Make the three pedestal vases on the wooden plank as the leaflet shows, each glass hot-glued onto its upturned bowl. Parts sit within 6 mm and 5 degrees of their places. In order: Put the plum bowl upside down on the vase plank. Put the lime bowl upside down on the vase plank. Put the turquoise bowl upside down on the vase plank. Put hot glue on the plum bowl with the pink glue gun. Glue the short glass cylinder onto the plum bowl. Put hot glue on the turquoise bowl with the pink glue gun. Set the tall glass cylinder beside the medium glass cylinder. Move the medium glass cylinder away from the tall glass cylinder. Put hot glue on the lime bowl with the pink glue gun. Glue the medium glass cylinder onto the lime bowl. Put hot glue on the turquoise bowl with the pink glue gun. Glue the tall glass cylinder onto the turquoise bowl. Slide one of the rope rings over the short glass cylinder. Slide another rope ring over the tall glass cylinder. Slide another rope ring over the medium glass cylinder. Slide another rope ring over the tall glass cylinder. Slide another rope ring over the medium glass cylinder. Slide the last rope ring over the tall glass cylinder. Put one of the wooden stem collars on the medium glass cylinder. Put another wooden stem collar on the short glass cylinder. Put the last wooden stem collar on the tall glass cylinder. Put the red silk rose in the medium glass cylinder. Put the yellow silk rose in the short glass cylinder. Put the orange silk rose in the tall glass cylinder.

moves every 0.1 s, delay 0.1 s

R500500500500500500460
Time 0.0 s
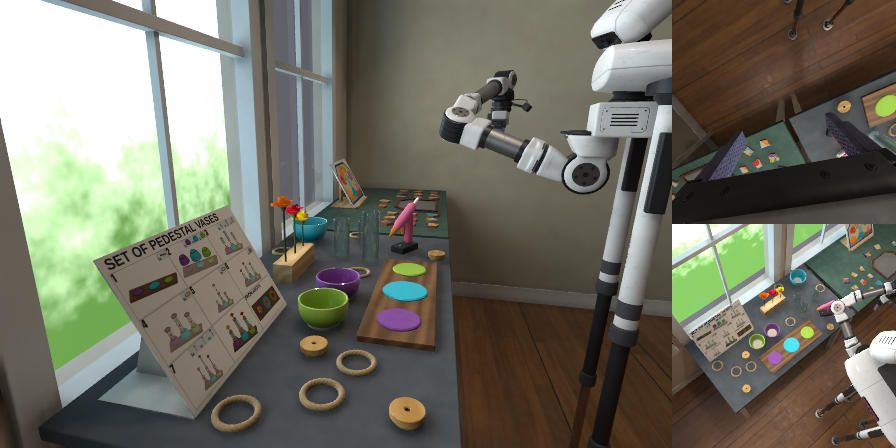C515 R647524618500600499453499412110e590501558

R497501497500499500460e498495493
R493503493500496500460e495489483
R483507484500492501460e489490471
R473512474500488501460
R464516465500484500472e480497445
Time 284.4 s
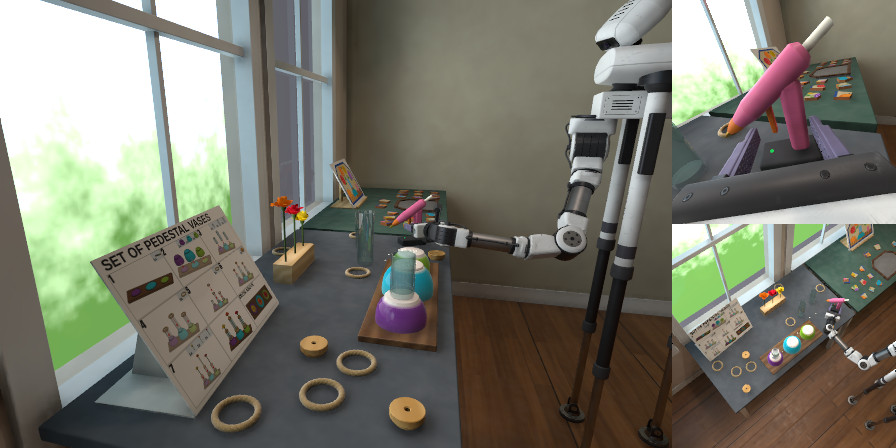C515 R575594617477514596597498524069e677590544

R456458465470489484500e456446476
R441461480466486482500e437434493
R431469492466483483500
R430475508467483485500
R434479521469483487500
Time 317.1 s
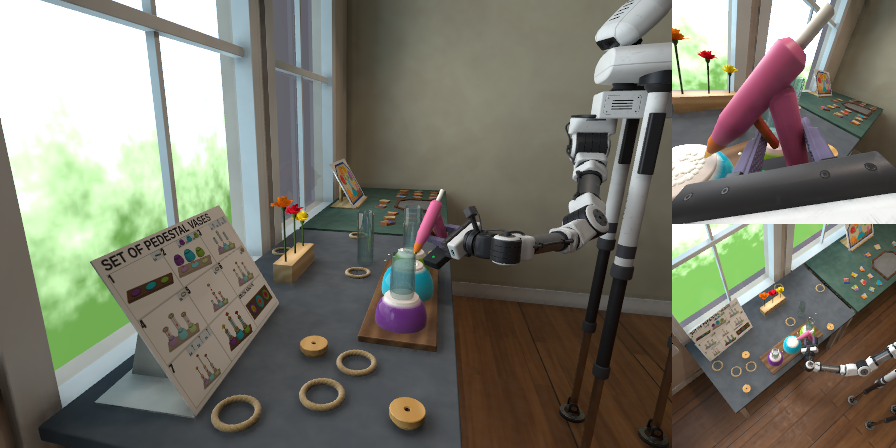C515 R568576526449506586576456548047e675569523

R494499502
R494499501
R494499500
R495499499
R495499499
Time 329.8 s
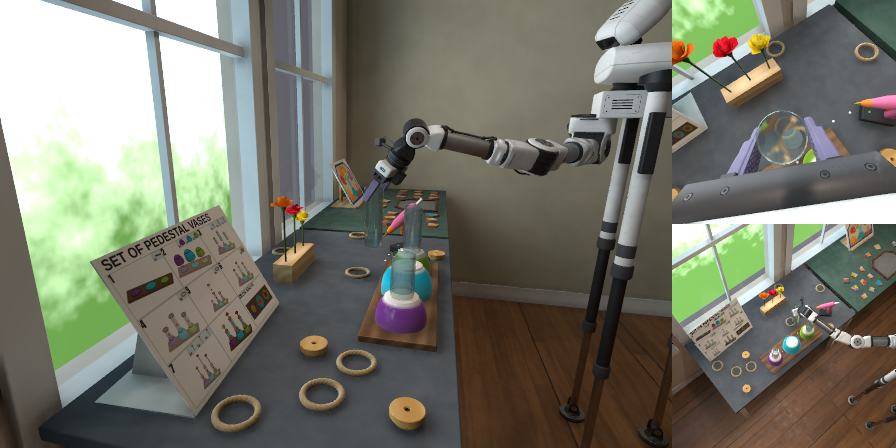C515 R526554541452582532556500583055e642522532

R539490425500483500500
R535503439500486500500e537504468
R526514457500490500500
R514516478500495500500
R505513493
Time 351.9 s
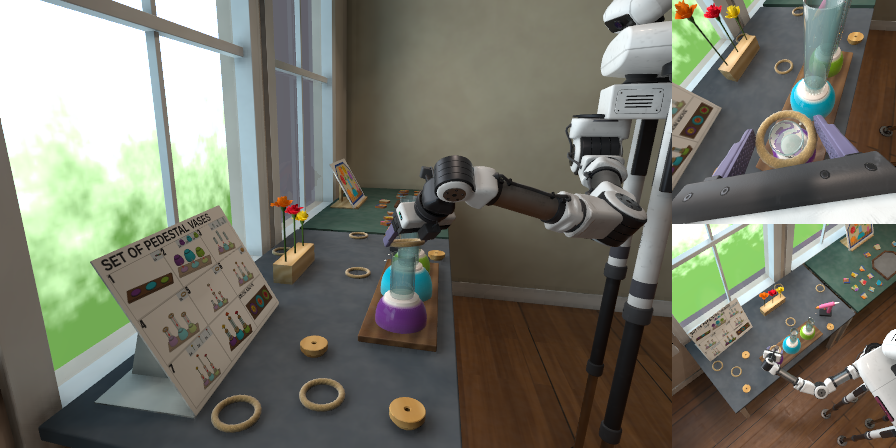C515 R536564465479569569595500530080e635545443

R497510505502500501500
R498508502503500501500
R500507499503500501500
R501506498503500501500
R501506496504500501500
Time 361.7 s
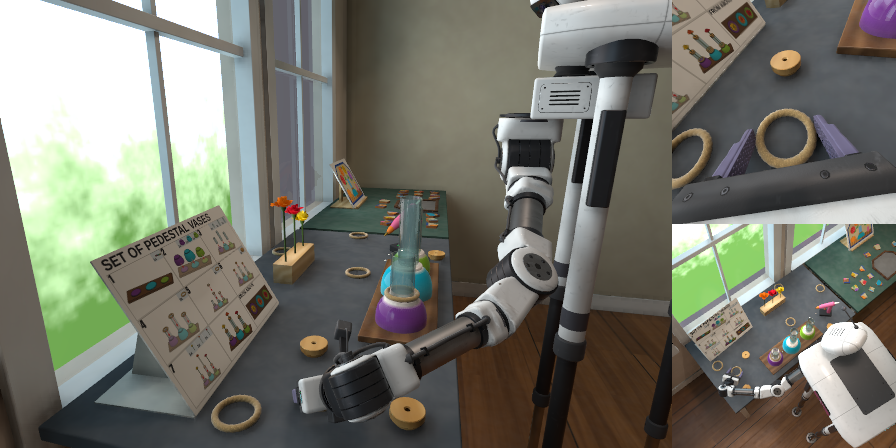C515 R491615405476560576595500530080e578564411

R500499500500500500490
R500494500
R501485502499501500500
R504475505499503500500
R508466513499507500500e511494491
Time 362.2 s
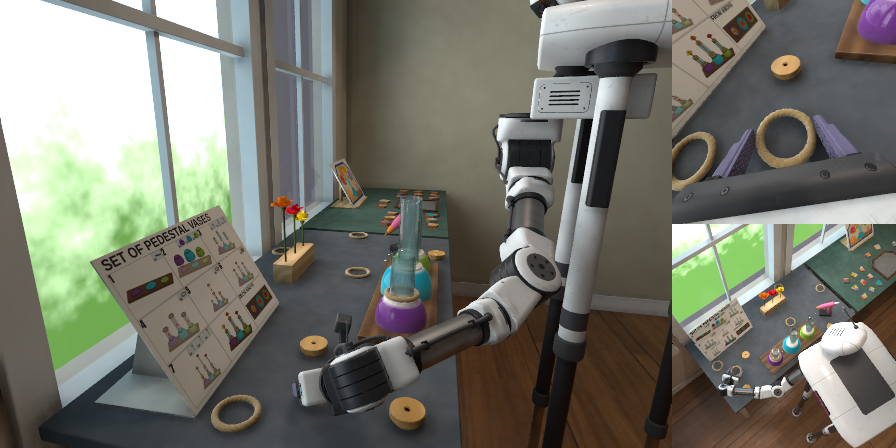C515 R492611406477561576596500529080e579564411

R515460522499513500500e512492491
R521457532498519499500e510489490
R525455538497523499500e510478486
R527455541497525500500e509463480
R528455542498526500500e506450479
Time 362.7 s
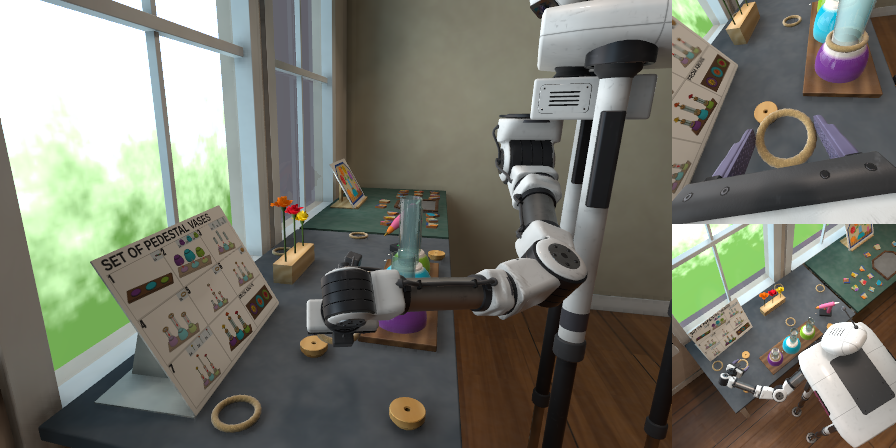C515 R501589421500564576600500500080e586558405

R529456542498527500500e501444482
R528456542497527500500e497442487
R528457543497526500500e494452493
R529458544498526501500e491454497
R529461545498526501500
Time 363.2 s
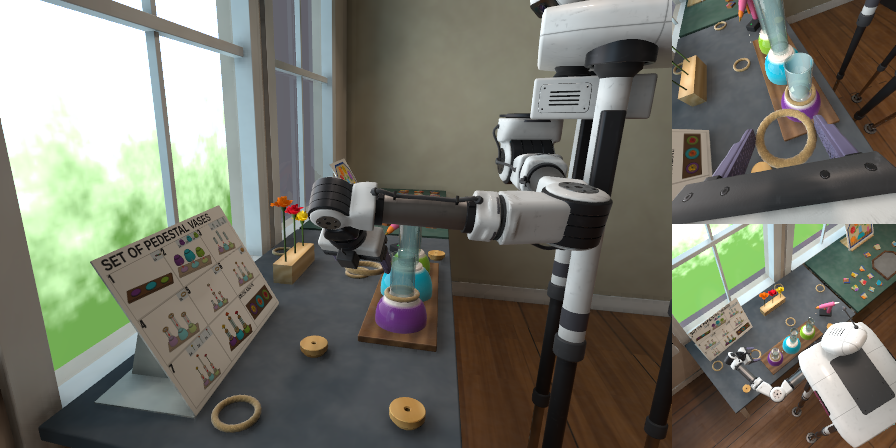C515 R515567442533569565589500455080e587532397

R530465546498526501500
R530467548498527502500e482475506
R529468548498527502500e479459509
R528468549498526502500e475457513
R527468550499525502500e472469515
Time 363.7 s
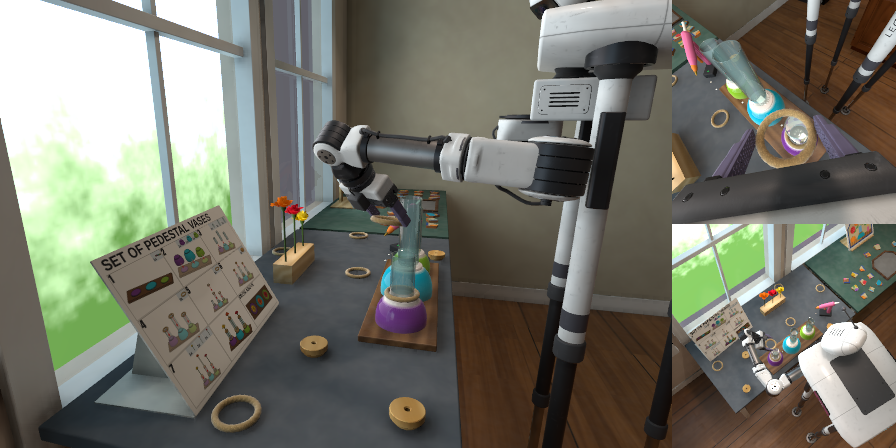C515 R531549466556573540559499419080e579514399

R527472551500522502500e469479518
R525477553500518502500e468481520
R523485552500512501500e470485520
R520493549500506501500e473491519
R515499539501502500500e479495516
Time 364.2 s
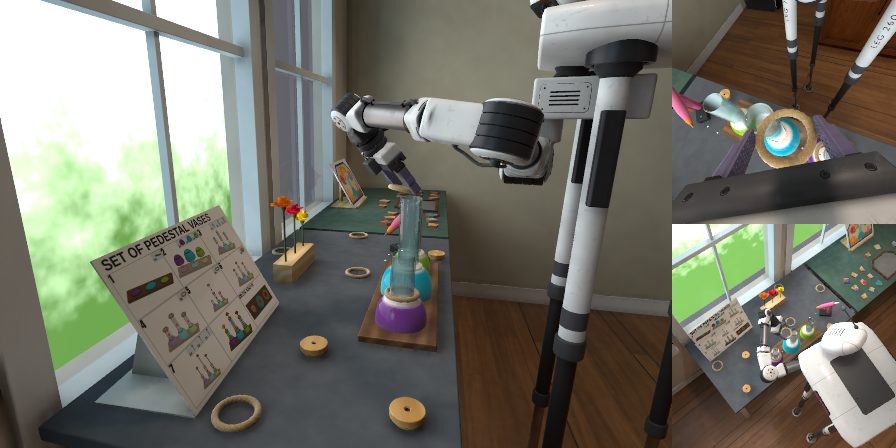C515 R544538492563575520531499405080e564501409

R509502527e485502510
R505502515501500500500e489509506
R502501507
hold
hold
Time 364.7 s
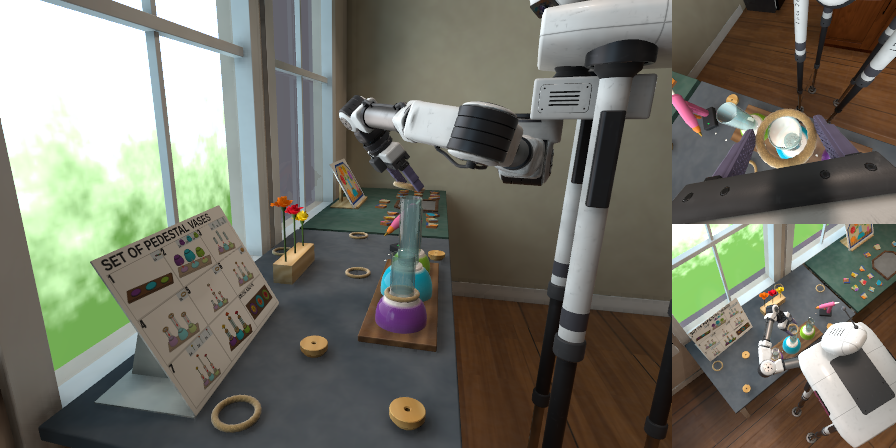C515 R547539503563575520530500405080e556502413

hold
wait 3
R502502501500500500505
R504505502
R507508504
R508509504
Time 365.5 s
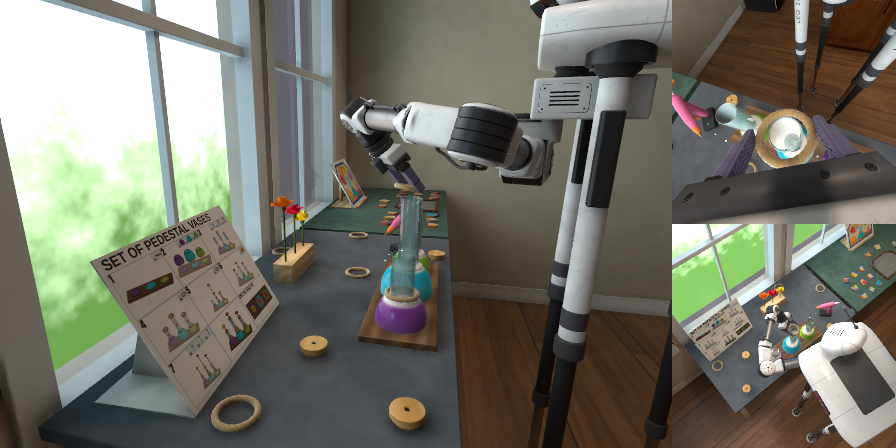C515 R549540503563575520530500405080e556503413

R505509503500500499500
R502508501500500498500
R499507500501500497500
R497506500501500496500
R496506499501500496500
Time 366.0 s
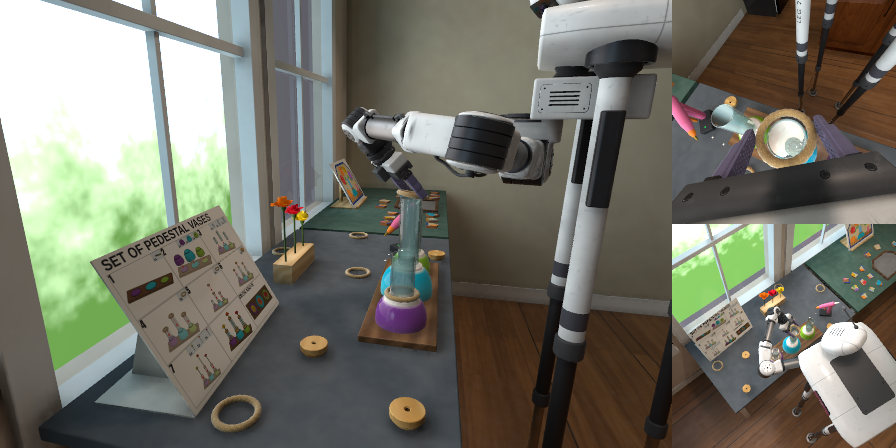C515 R550544504565573520530500405080e555506413

R497506499501500496500
R498507499502500495500
R498508499502500494500
R499514500502500493500
R500520500502499493500
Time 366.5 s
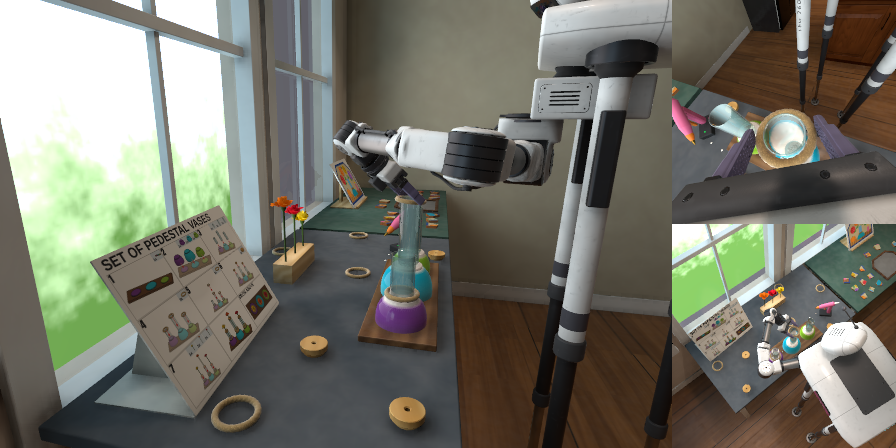C515 R549548504572566522530500404080e554511413

R500531500502499495500
R500541500501500497500e498521500
R500547500
R500549500
R500549500
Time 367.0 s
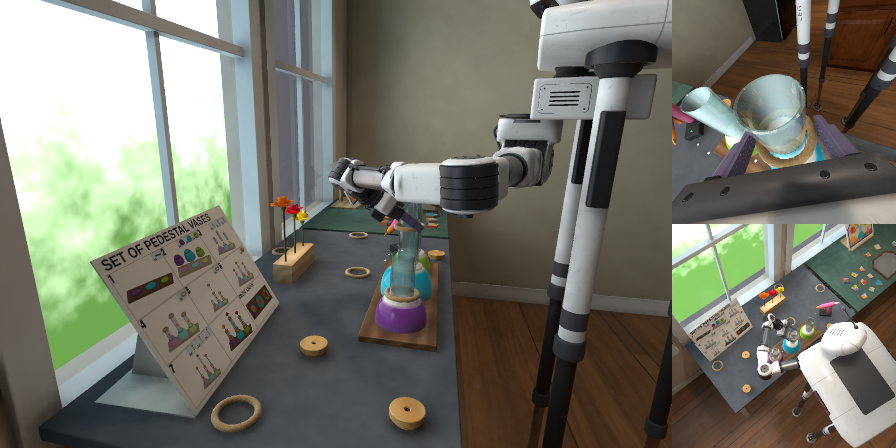C515 R550567504577560524530500405080e553523414

R500548500
R500540500
R499531500e499512503
R499520500
R500511500
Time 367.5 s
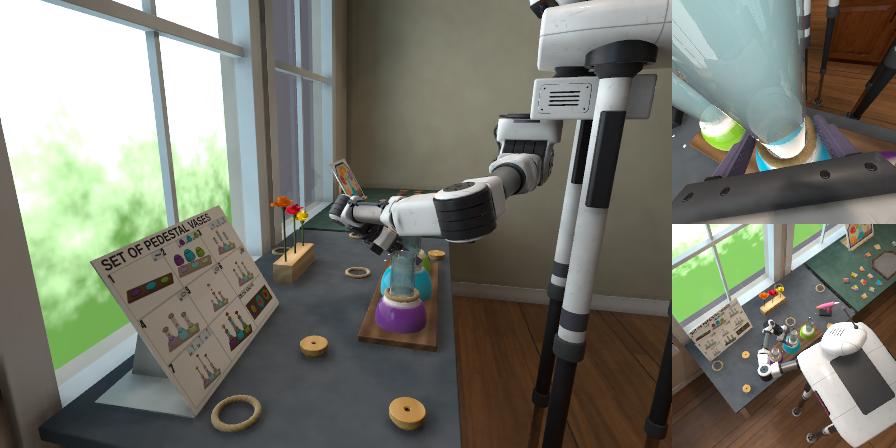C515 R550588504577560523530500404080e553534415

R500505500
hold
hold
R500502500499500500517
hold
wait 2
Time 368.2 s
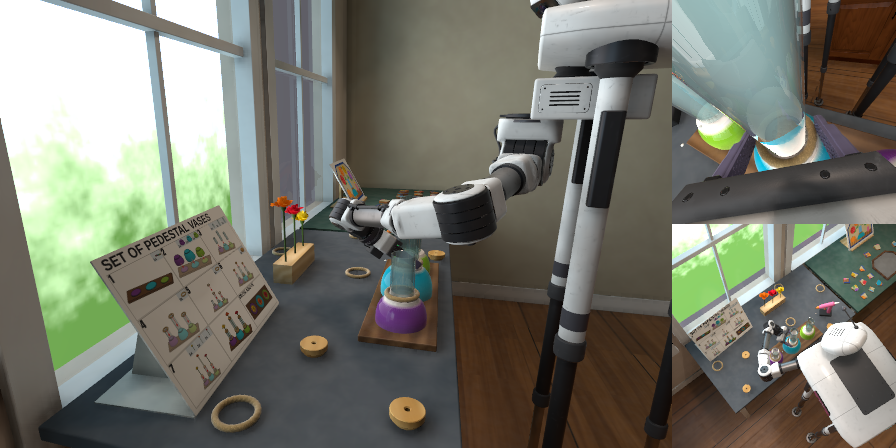C515 R550589504576560524530500404080e553535415

hold
hold
R497497499
R492493497
R482488497
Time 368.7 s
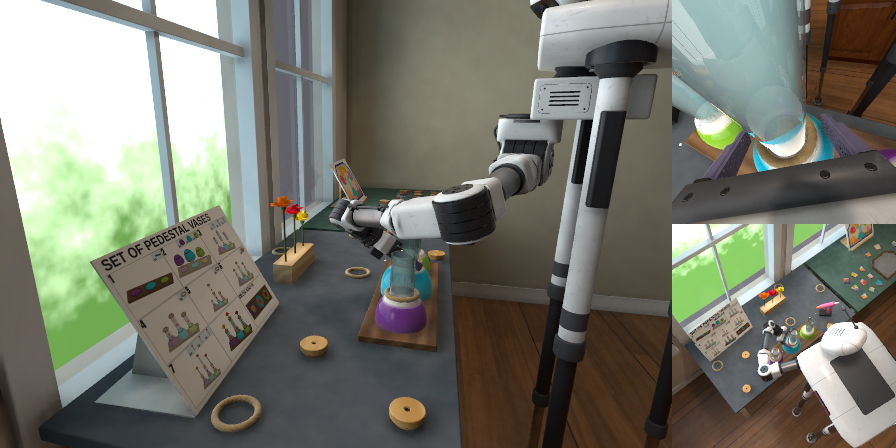C515 R549589504576560523530500404097e552535415

R472482497500499500500
R464481504500498501500
R460487517499496502500
R462498534499494503500e472497529
R467510549499491503500e471503534
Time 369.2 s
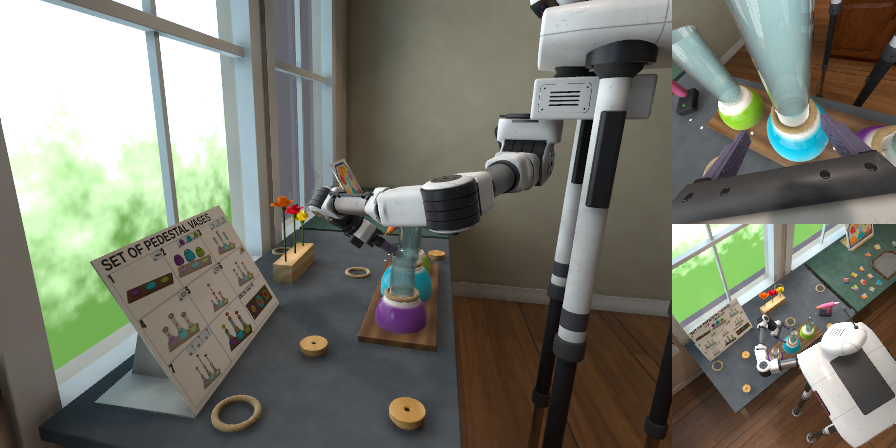C515 R534582506575561525533500405097e546532421

R474520558499490504500e473508536
R479527561499489504500
R483530558499490504500
R486531552499491503500
R489526540499493503500
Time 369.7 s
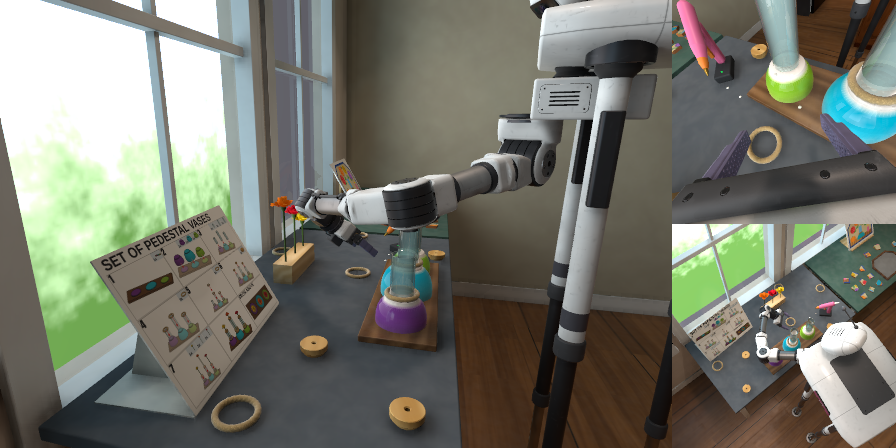C515 R520592533566566535547499412097e532536439

R493518527500495502500
R496510515
hold
hold
hold
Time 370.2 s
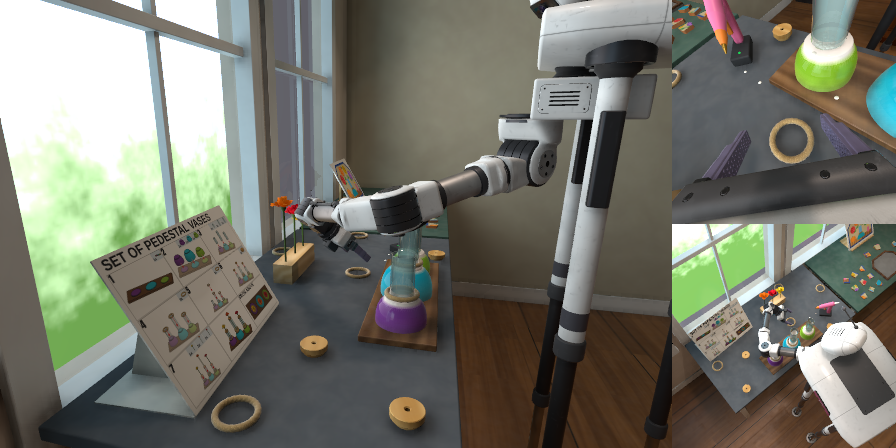C515 R517600546562568539553500415097e529541448

hold
hold
R502504500500500500508
R503509501e500501501
R504517501
R503523500
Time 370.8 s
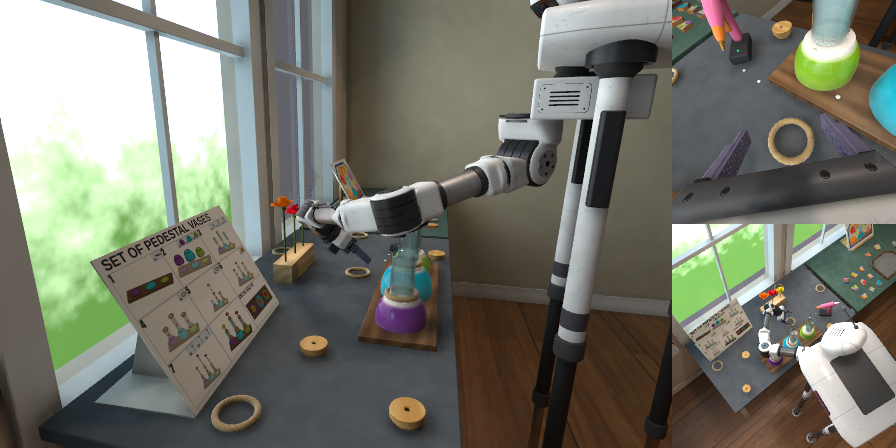C515 R518602546562568539554500416101e529542448

R503526500
R501525500
R501519500
R500512500
R500505500
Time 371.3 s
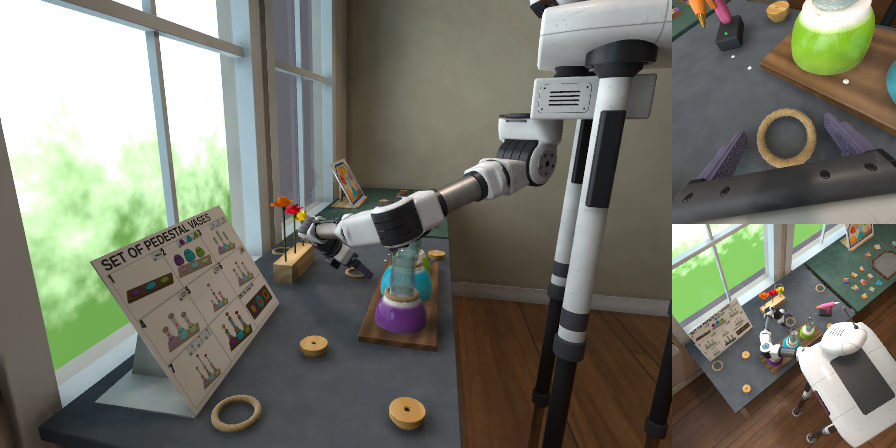C515 R519614546562568539553500415105e530548450

hold
hold
R500501500500500501460
R500501500500500501460
R500501500500500500460
hold
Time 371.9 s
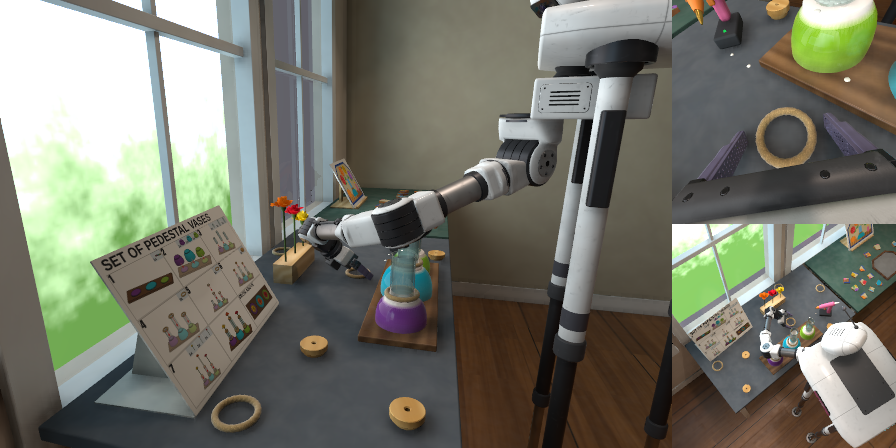C515 R519614546562568539554500416105e530548450

R500501500500500500460
R500501500499500501460
R500501500500500501490
R500501500500500500490
R500499500500500500490e498495500
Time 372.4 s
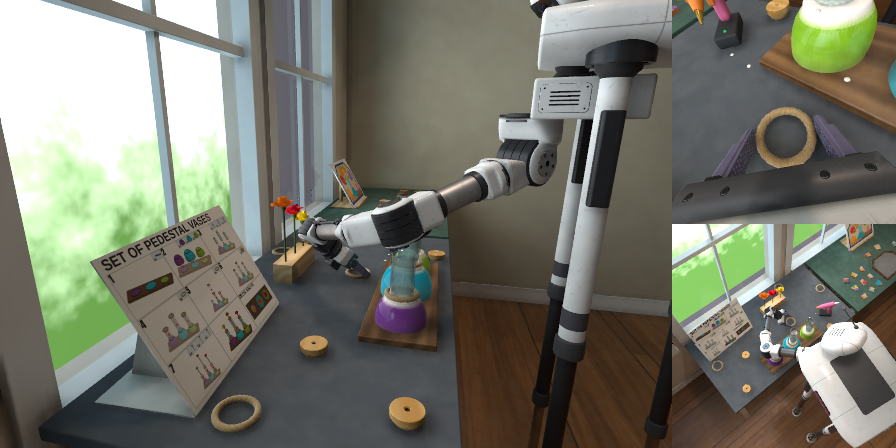C515 R519614546562568539553500415080e530548450

R500495500e498493499
R501485500
R504473500
R508461499500501500500
R513451498499502500500e499473487
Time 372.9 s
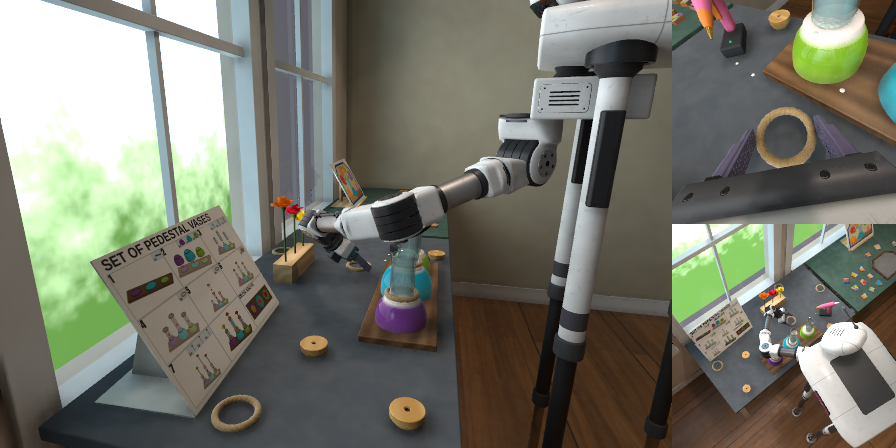C515 R520607546562568539553500415080e530545449

R518444497499505501500e497467490
R522441495499509502500e497466493
R524440494499514503500e496464498
R525439494498518504500
R526440494498521504500
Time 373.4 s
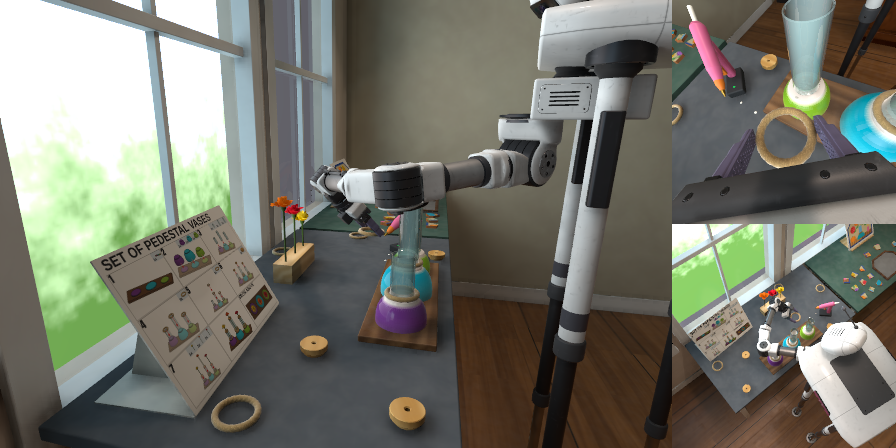C515 R530577544564572528540501408080e528528444

R527442493498523505500e494463515
R531451493499524505500e495467516
R537463495499524505500e495474518
R540479497500523505500e495483519
R540494500500521505500
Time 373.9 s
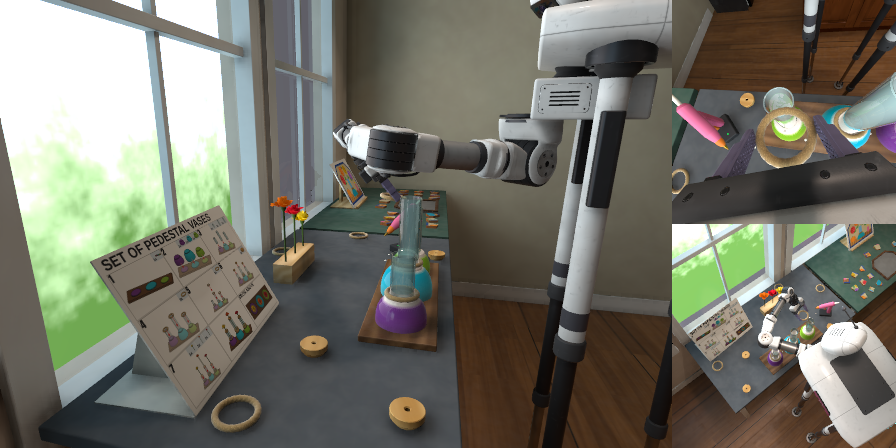C515 R546552541562579500500500400080e526511451

R533504502500516504500
R522507503500510502500
R511505503500505501500
hold
R501501501
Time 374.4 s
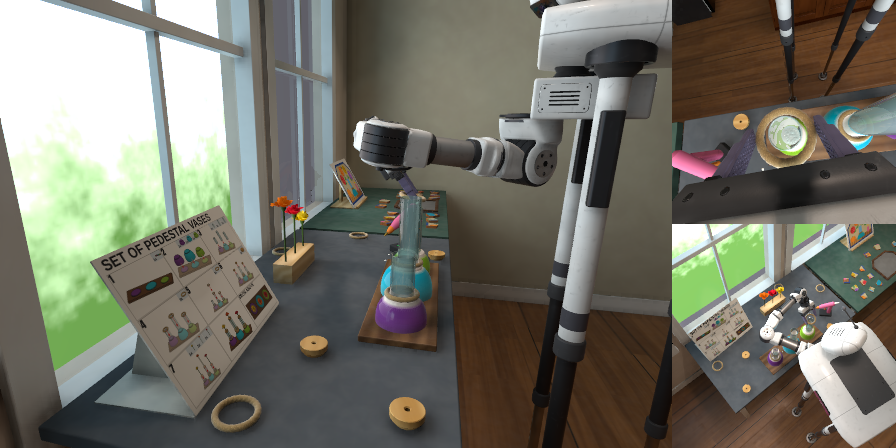C515 R559553542556582487478500402080e523509459

hold
hold
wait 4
R501502500500501500505
R503505500
R505508500
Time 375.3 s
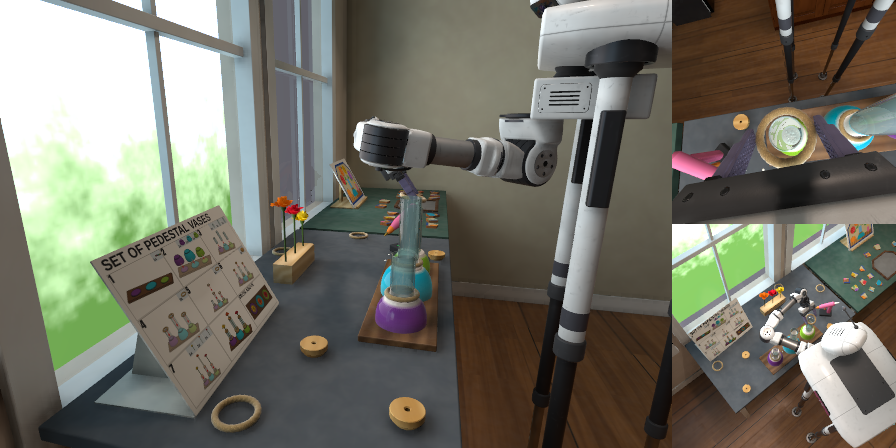C515 R559554542556582487478500402080e523509459

R506510500501500499500
R503509500500500498500
R500508500500499497500
R497506500499499496500
R497506501499500496500
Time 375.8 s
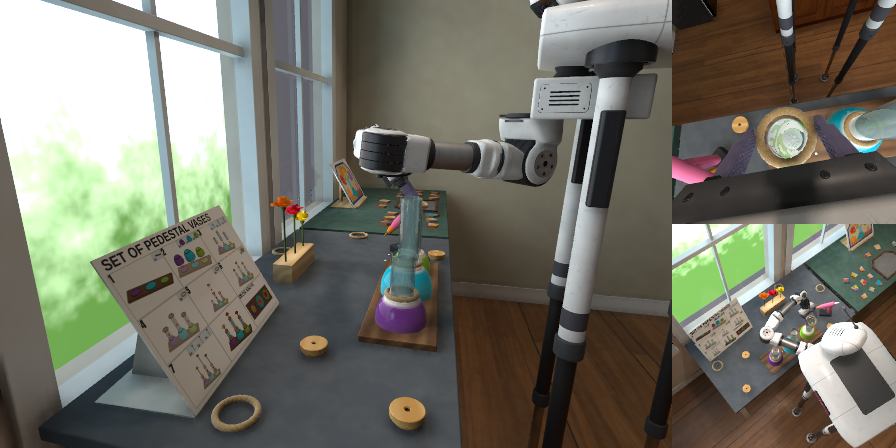C515 R560558542559580488478501402080e523512459

R497506501499500496500
R497506501499500496500
R498507500499500494500
R499509500499500493500
R500516500498500493500e498514503
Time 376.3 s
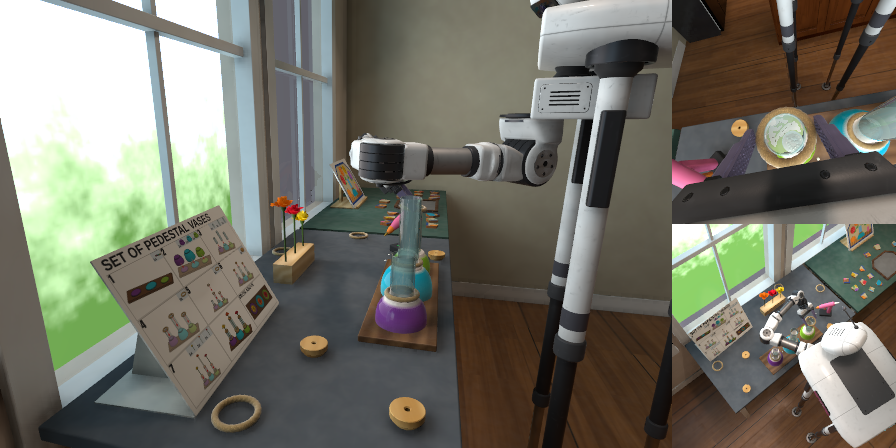C515 R559562542566574486478501402080e522517460

R500523500498500494500
R500533500499500496500
R500542500e501522501
R500547500e501521503
R500546500e501519504
